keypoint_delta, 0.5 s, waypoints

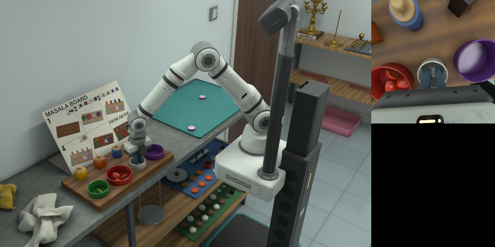R -200 999 1312, -5 100 5, 77 0 64, 11. Base. Camera 1043, 0 52 86, 100 -1 0

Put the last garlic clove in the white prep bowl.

R500500500494500495505500504 B500500500
